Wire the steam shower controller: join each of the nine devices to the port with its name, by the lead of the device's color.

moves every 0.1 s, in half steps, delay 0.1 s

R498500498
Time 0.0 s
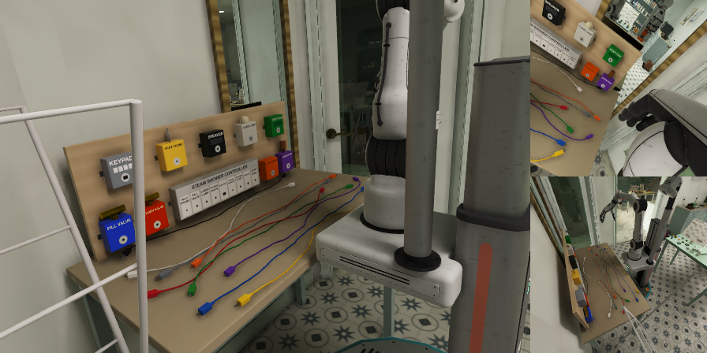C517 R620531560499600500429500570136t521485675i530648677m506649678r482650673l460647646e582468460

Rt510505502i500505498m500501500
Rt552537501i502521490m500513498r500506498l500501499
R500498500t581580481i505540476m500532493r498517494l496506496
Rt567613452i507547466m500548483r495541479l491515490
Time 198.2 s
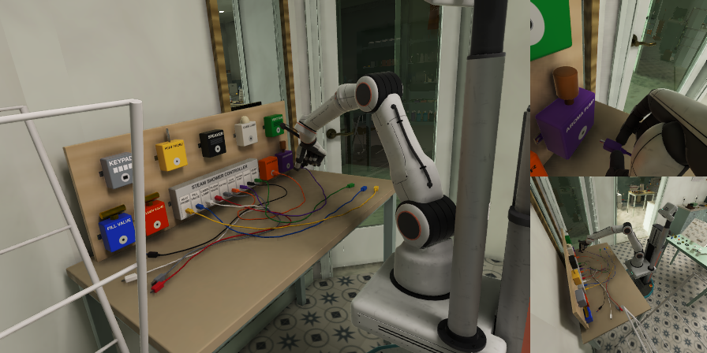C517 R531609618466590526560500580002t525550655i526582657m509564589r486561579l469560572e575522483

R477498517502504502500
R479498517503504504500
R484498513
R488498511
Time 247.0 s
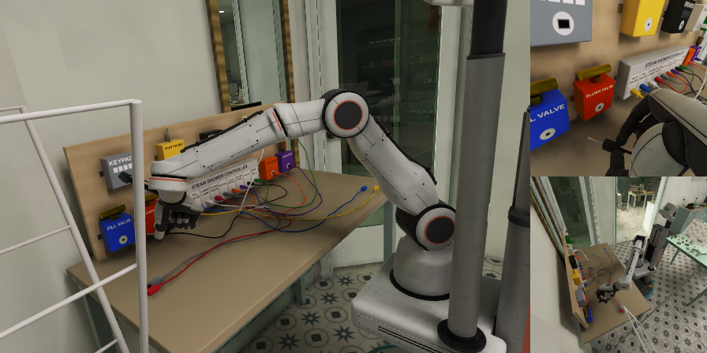C517 R420602472458590510523500597002t525550654i526582657m509564589r486561579l469559572e547523439

R579438545500518498500t501510496i502490495
R577438550500518498500t501511495i502489494
R578442552502516498500t502512495i502488494
R579444556502516498500
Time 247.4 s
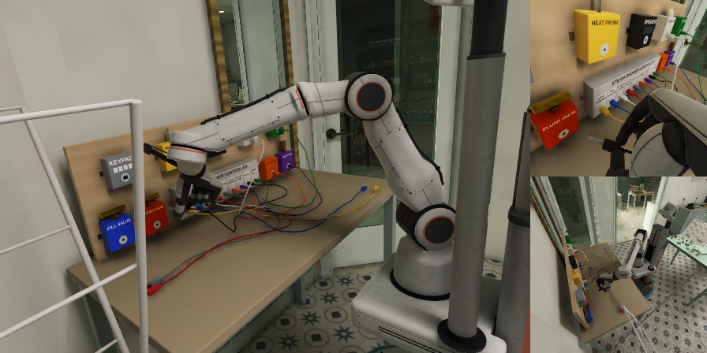C517 R436589482459590514534501594001t524550654i526582656m509564589r486561579l469559572e560516442

R575448558500518498500
R573448561500518500500
R574450565502518498500
R573450569502518498500
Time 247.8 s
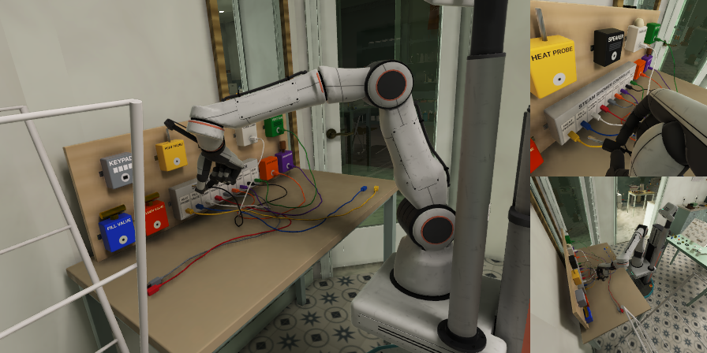C517 R453578494461590519545501589001t525550654i526582656m509564589r486561579l469559572e571513444

R568454572502516498500
R566456576502518500500
R559460582500518500500
R550464588500518498500
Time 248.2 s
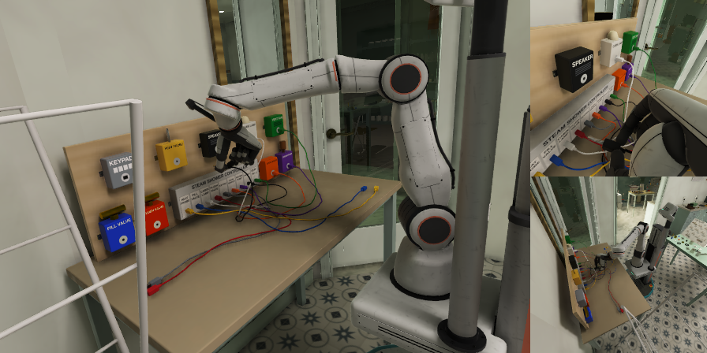C517 R467569510463590523555501583001t525550654i526582656m509564589r486561579l469559572e578511445

R531470594502516498500
R508482598502514498500
R488496584502510500500
R476504562
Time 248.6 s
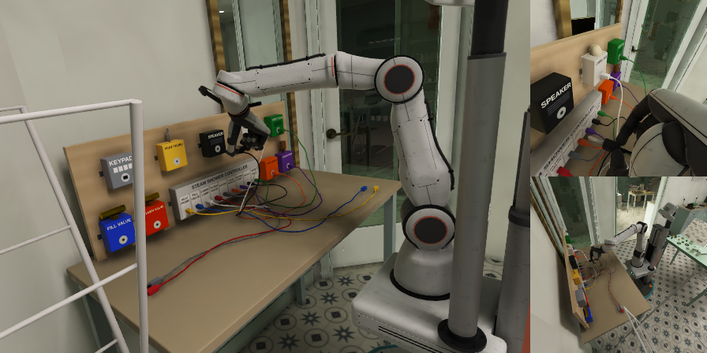C517 R472563530467591526564501577001t525550654i526582656m509564589r486561579l469559572e572513450

R477506535
hold
hold
Rt502508497i502492496
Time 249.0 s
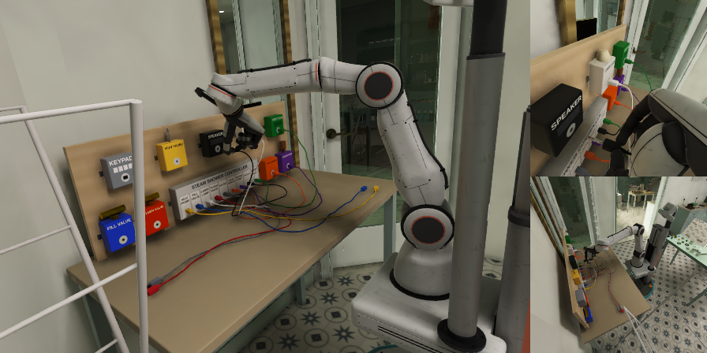C517 R468565536467590527565501576001t525550654i526582656m509564589r486561579l469559572e567514452

R502498500t501505498i501495497m500500499r499501499
R495498505
R486500511502502502500
R479500517503504504500i501495498
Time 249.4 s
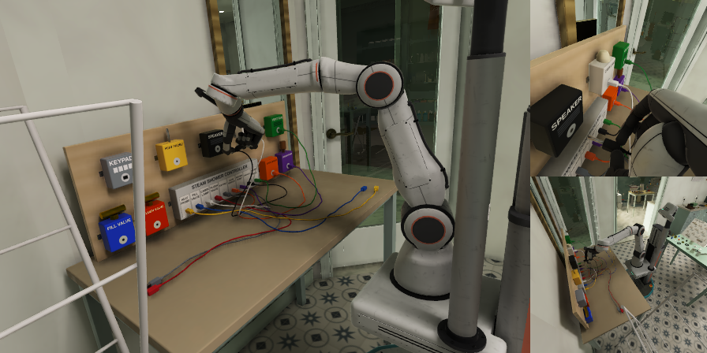C517 R467564537467590528565501576002t525550654i526582656m509564588r485561579l469559572e566515453

R479500518
R483498518502502502500i501494497m500500501
R488498513502502502500i501494497
R490498510
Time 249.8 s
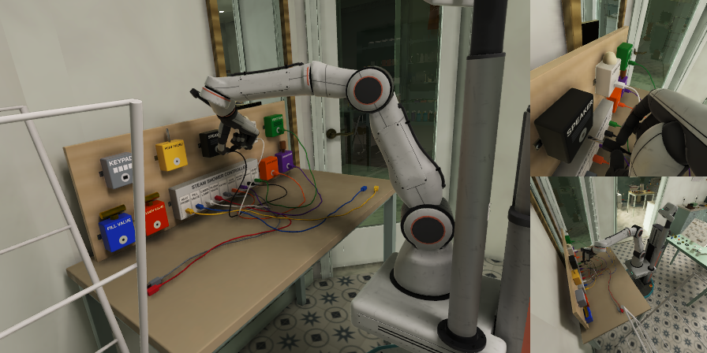C517 R463565541466589530566500575002t525550654i526582656m509564589r485561579l469559572e561517455

R492498510
R495498507
hold
R502496500
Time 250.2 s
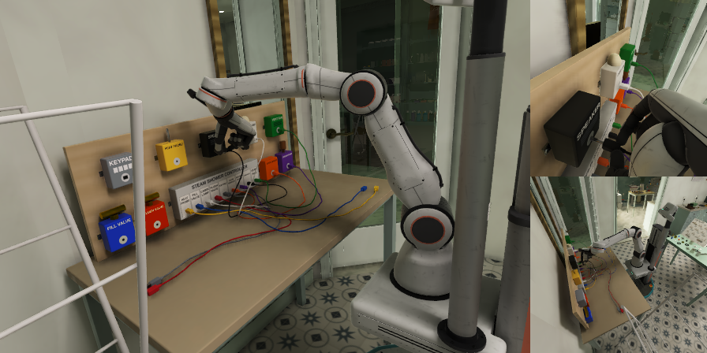C517 R461565543466589530567500575002t525550654i526582656m509564589r485561579l469559572e559518456

hold
hold
hold
R499498504t501507497i501492496r500500501l500500501
R493498507t501508497
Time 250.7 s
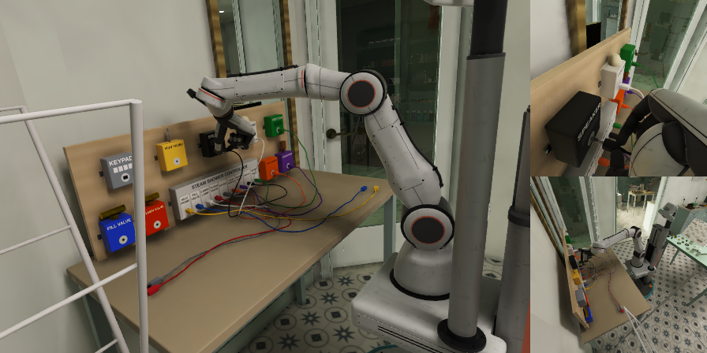C517 R460565543466589530567500575002t525550654i526582656m509564589r485561579l469559572e559518456

R489498508t502509497i502491496
R489498508r500500499l501500500
R488498511t502511496i502489495
R488500511t502512495i502487494
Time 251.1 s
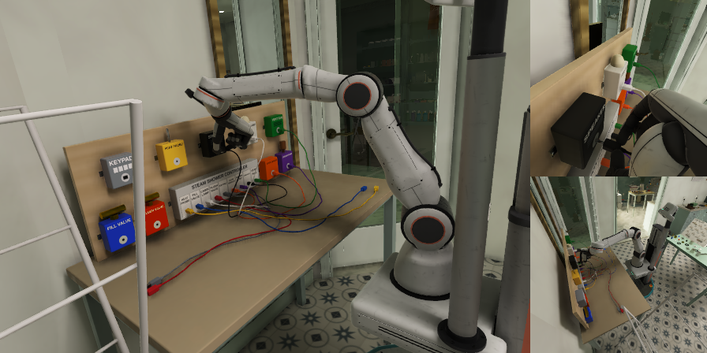C517 R458564544466589530567500574001t525551654i526582656m509564589r486561580l468559572e556520458

R486500511t503514493i503485492
R484500513t504516493i503483491
R482502514t505518492i504481490
R484500511t505519491i504480489
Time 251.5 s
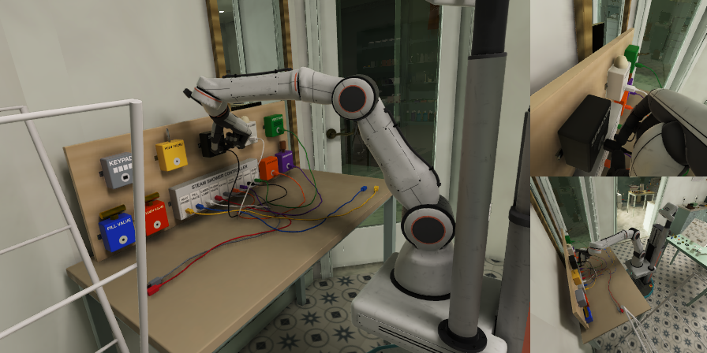C517 R456564546466589530567501574001t524551654i526582656m509564589r486561579l469559572e553521459

R487500509
Rt503519491
R491500506
hold
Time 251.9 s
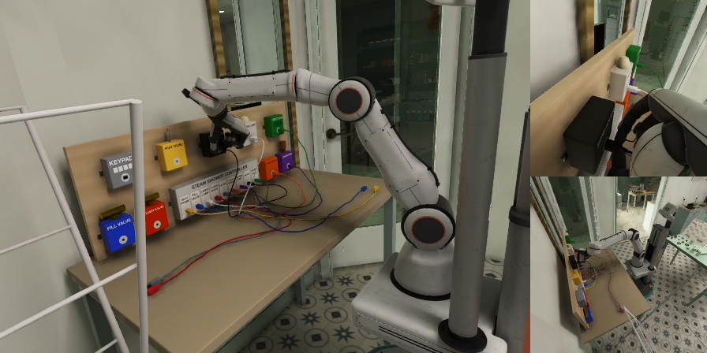C517 R455564547466589531567501574000t522552653i529583657m509564589r486561579l469559572e552522460

Rt503514494i500484492
R496500503t501505498i500494498
R500500500t501499500i501500500
R502500500t501499500i501501500
Rt501498500i501502500
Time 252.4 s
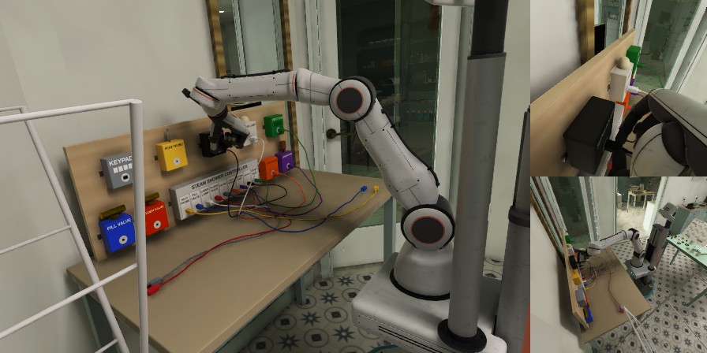C517 R456564547466589531567500574002t522550654i528584657m509564589r486561579l469559572e553521459

Rt500498500i500502500
Rt501495500i500505499m500499502r500499502l500499502
Ri498504499m500499508r500496505
Rt502497501i498502500m500497510r500497509l501497507
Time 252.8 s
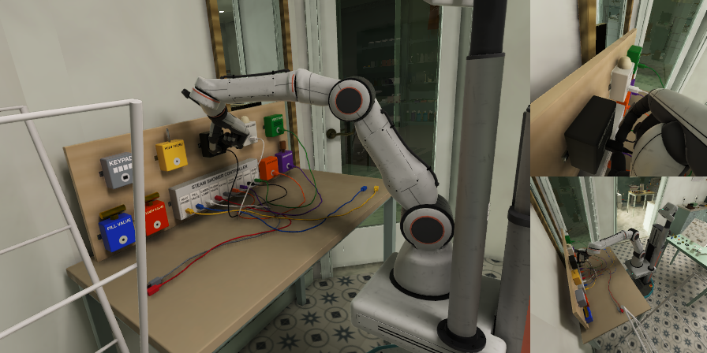C517 R455565547466589530567500575008t523546654i528588656m509563591r486560581l468559573e553521459

Ri498500500m499499510r500500506l501499504
Rm499500507r500500504l501498507
Ri499500500m500501505r500500503l501499506
R504498497r500500503l501498504
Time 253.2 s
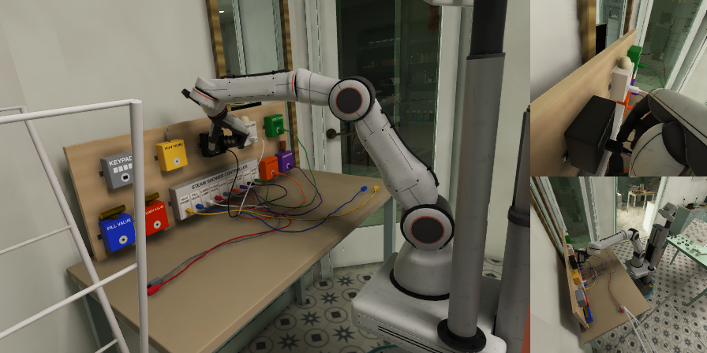C517 R455565547466589530567500575009t524544655i526589656m509562603r486558589l469556581e553521459

Rr500500503l501500502
Rm500500501r500500503
hold
hold
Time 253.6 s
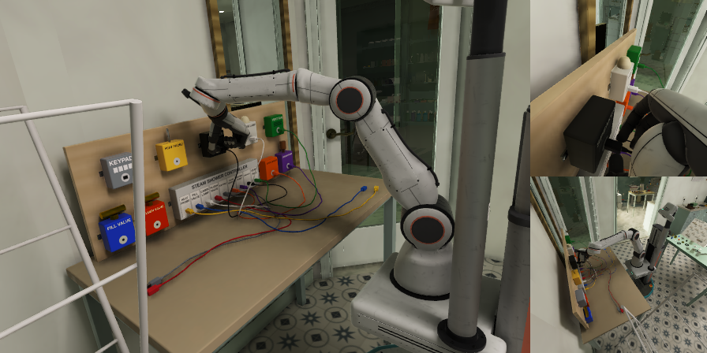C517 R455565547466589530567500575010t524544655i525589656m509562605r486557593l470555584e553521459

R518490490t500496500i499504500
R537482480
R562480473500502502500
R583488475498504500500
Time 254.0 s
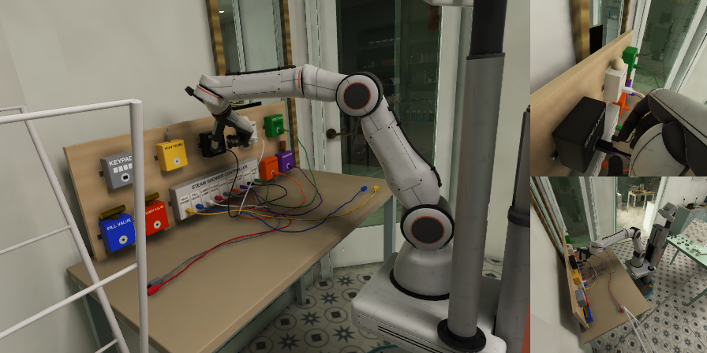C517 R462562543465589531567500574015t524541655i524593657m509562605r486558593l470556584e561517456

R598496482498510500500t500499500
R604504491498516498500
R608512499498518498500
R607516503498520498500
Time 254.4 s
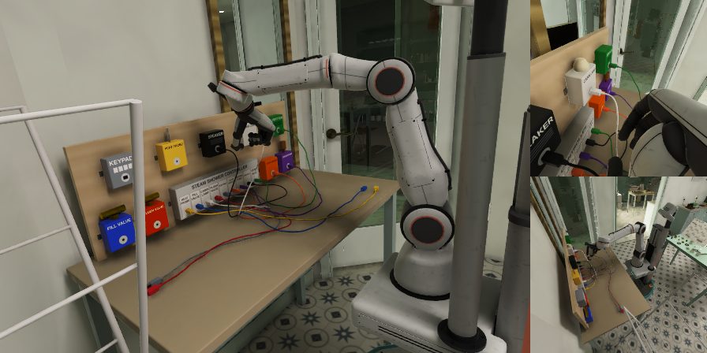C517 R484563540467589533573502568016t524540655i524593657m509562605r486558593l470556584e577512450

R606520507498520498500
R604522512498520498500
R605524514498522498500
R605526514498522498500
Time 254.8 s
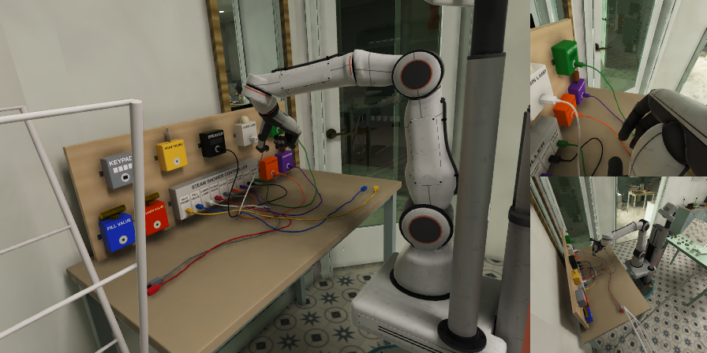C517 R506568542471589536582503557016t524540655i524593657m509562605r486558593l470556584e589510445

R603528516498520498500
R601530516498520498500
R602530518498522498500
R602532518498522498500
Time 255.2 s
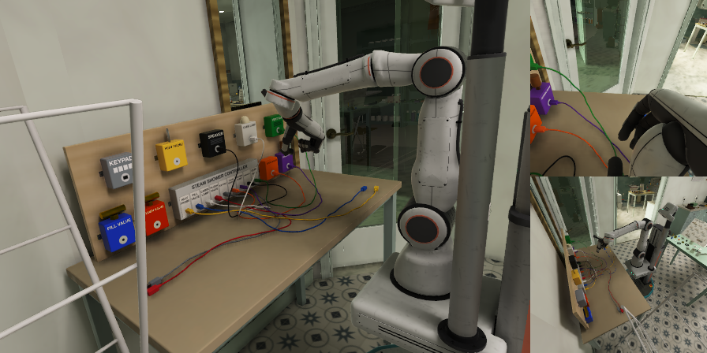C517 R528574545476589538589505545016t524540655i524593657m509562605r486558593l470556584e597510439

R602534520500522498500
R598534519500520498500
R600536519498522498500
R598536519498522498500
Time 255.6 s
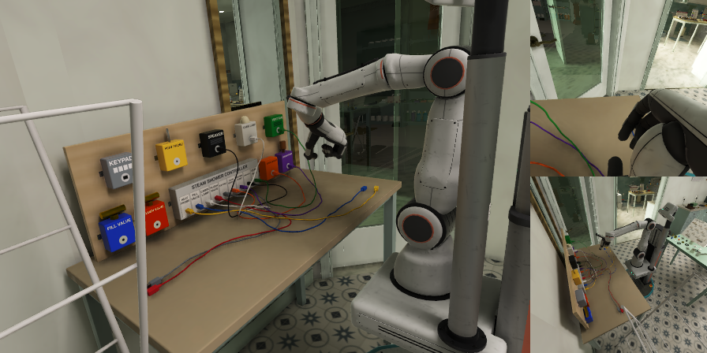C517 R550582549481590540595506531016t524540655i524593657m509562605r486558593l470556584e601511434

R598540521500520498500
R598542521500520498500
R594544520500520498500
R594546520500522500500
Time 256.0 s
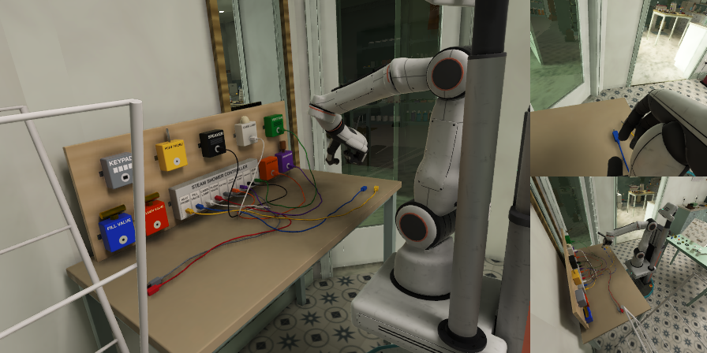C517 R571591553486590542598507518016t524540655i524593657m509562605r486558593l470556584e600511431

R591550516500522500500
R589556515500520498500
R580562512500518498500
R569566510500516500500
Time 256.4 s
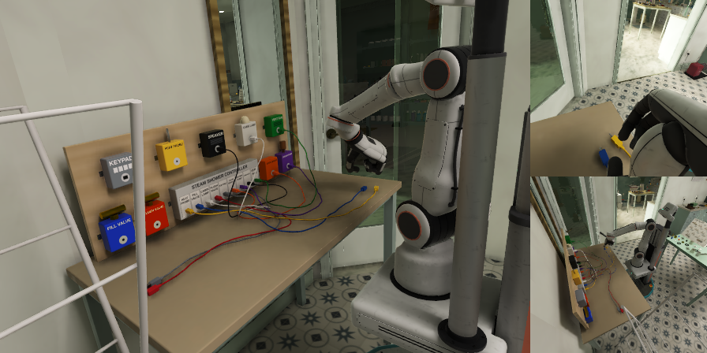C517 R589603556491590543600508504016t524540655i524593657m509562605r486558593l470556584e597510432

R546562505500510498500
R522550500500506498500
R508528498
hold
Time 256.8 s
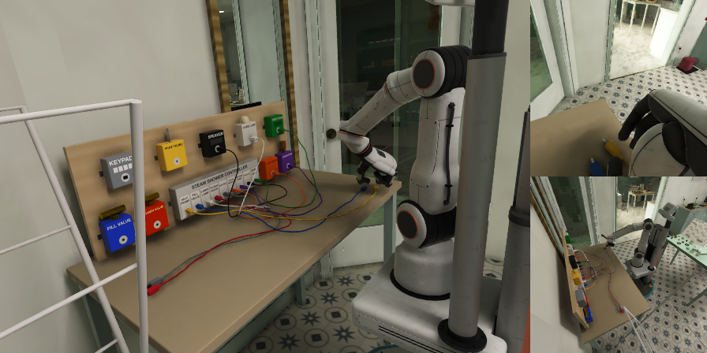C517 R596614557493590543600508499016t524540655i524593657m509562605r486558593l470556584e595510437

hold
hold
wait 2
R498500502
R496500503
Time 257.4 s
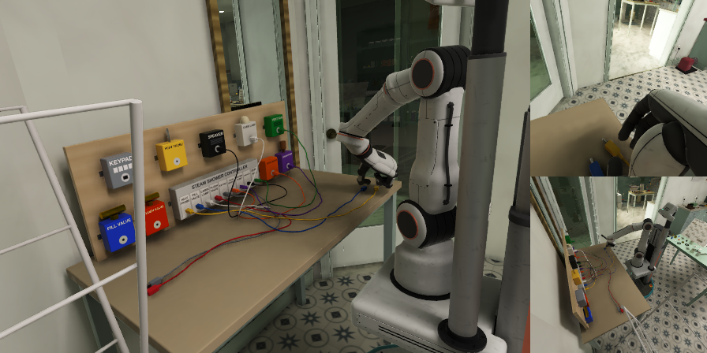C517 R596614557494590543600507499016t524540655i524593657m509562605r486558593l470556584e595510437

hold
R500500500
hold
hold
R504508499500504500500t500502500i500499500
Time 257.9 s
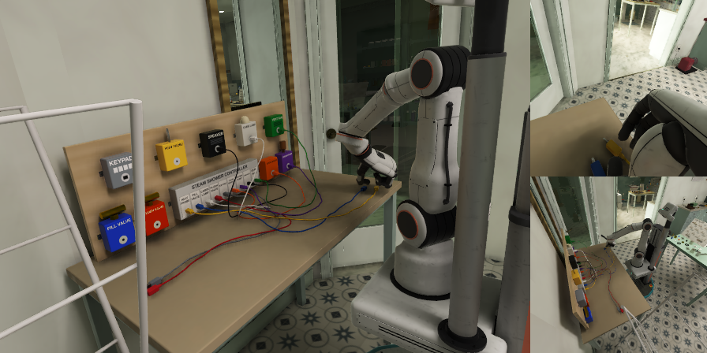C517 R596614557494590543600507499016t524540655i524593657m509562605r486558593l470556584e594510438

R508518500502508500500t501505498i501496498m500500498r500500498l500500499
R508524500502512500500t500502499i500498499m499500500r500499500l501500500
R506524501500514500500t500504499i500496499m500500498r500500498l500500498
R502522502t500506498i501494498m500500495r500500496l501500496
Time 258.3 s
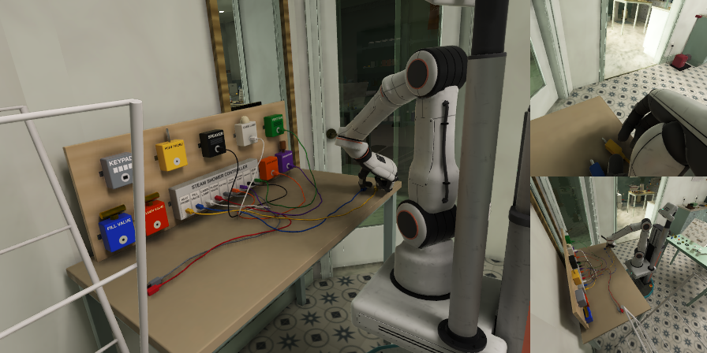C517 R597619557497590544599507491011t524544654i525590655m509562604r486557593l470555584e593510443

R502518500500504500500t501507498i501493498
R502510498t500496502i500503502m500500503r500500503l500500503
Rm500499505r500500503l500500503
Rt499493503i499505502m500500503r500500503
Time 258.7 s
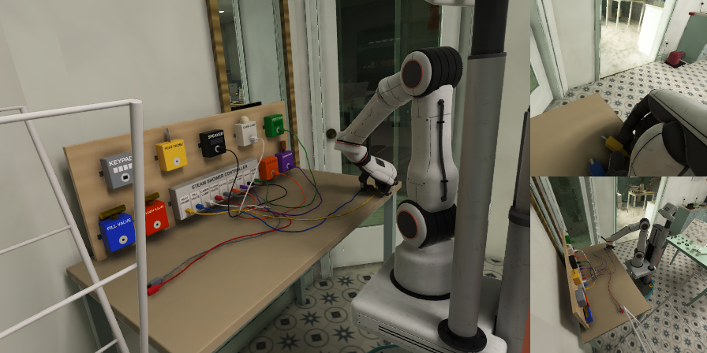C517 R598621557498590544599507489009t525544654i525588656m509561604r486557592l470555584e592510445

R500500500t500498501m500501502r500500502l500500501
Ri499503501
hold
Rt500507500i500496501
hold
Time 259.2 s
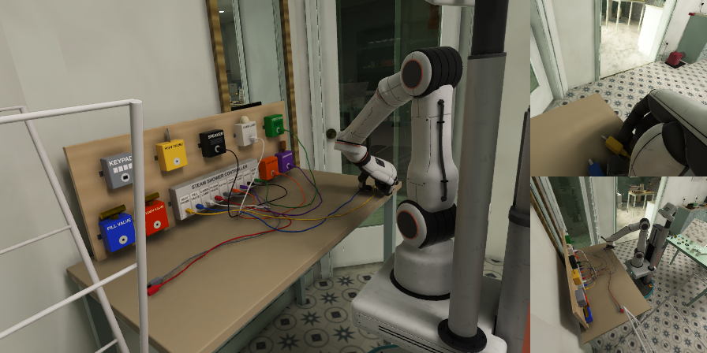C517 R598621558498590544599507489012t524542655i525590656m509562605r486557594l469555585e592510445

hold
Rt500502499i501495500
Rt500502499i501495500
Rt500498499i500500499
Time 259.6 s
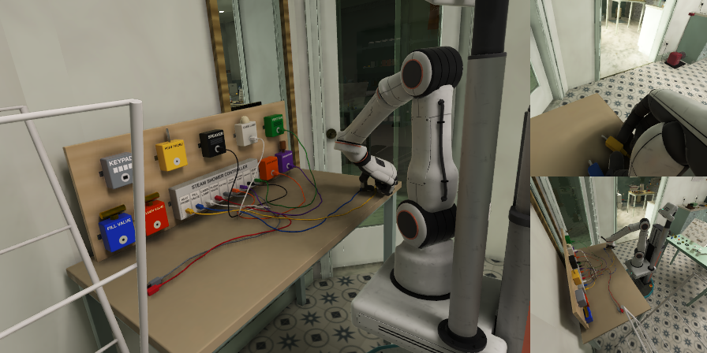C517 R598621557498590544599507489004t524548655i526585657m509562605r486557594l469555585e592510445

Rt500503498i500497498m500500498r500500498l501500498
Rt501508496i501492496m500499495r500500496l501501496
Rt502512495i502489495r500500496
Rt501508497i501492496m500500495r500500496l501501496
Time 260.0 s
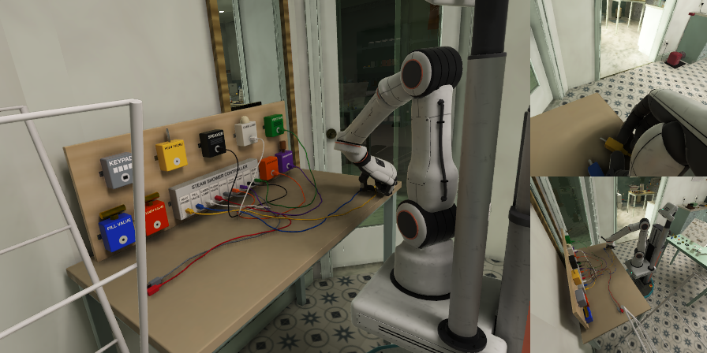C517 R598621557498590544599507489001t524550653i526583655m509562602r486557591l470556582e592510445

Rt501505499i501494498m500500495r500500496l501501497
Rt501504500i501496499m500500496r500500496l501501497
Rt501504499m500500496r500501496l500501497
Rm500500496r500501496l500501497
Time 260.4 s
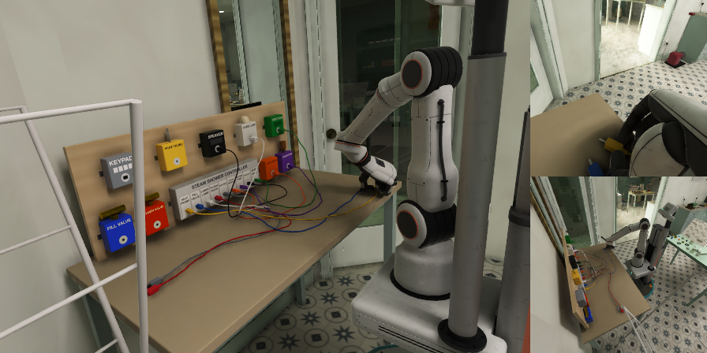C517 R598621557498590544599507489001t524550654i526583656m509561596r486557586l470557577e592510445

Rt501505498i500494498m500500496r499501496l500501497
Rm500501496r499501496l500501497
R498490500
R494472499t501507498i501493497m500502498r500502498
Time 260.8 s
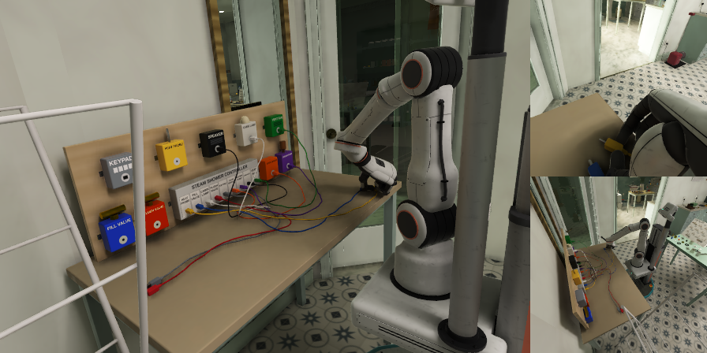C517 R598621557498590544599507489001t524550654i526583656m509562591r486558581l469559573e592510444

R481452496500498498500t501505498i501495497l500500499
R459438488500494498500r500502499
R437436480500488500500t502506498i501493497
R423440471500484500500t502508497i502492496
